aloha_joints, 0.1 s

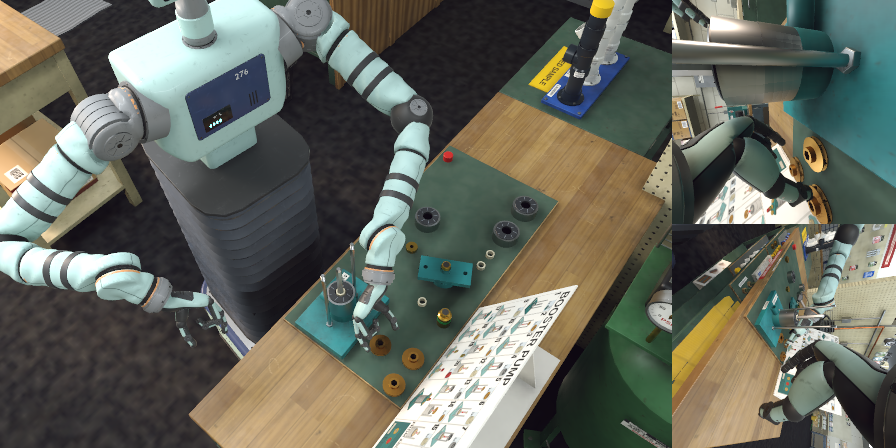R joints -4 66 2 130 87 -60 -37, 397 -308 163, 55 -15 -82, 26 97 0, 32, tips 12 8 104, 12 70 106, 5 37 62. L joints 64 27 -75 75 52 -28 -21, 577 -32 55, 67 -2 -74, 3 100 0, 42, tips 12 -2 104, 13 -76 105, 6 -37 62. Torso joints 300. Base. Camera 949 -385 1144, -48 35 -80, 64 76 -5
[1.120, 0.473, -1.308, 1.313, 0.909, -0.486, -0.375, 0.52, 0.012, -0.002, 0.104, 0.013, -0.076, 0.105, 0.006, -0.037, 0.062, -0.074, 1.150, 0.043, 2.274, 1.513, -1.049, -0.642, 0.40, 0.012, 0.008, 0.104, 0.012, 0.070, 0.106, 0.005, 0.037, 0.062, 0.300, 0.000, 0.000, 0.000]

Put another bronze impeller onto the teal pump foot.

[1.115, 0.468, -1.309, 1.306, 0.902, -0.481, -0.377, 0.50, 0.012, -0.004, 0.104, 0.013, -0.074, 0.105, 0.006, -0.036, 0.061, -0.075, 1.149, 0.043, 2.273, 1.514, -1.048, -0.643, 0.40, 0.012, 0.008, 0.104, 0.012, 0.070, 0.106, 0.005, 0.037, 0.062, 0.300, 0.000, 0.000, 0.000]
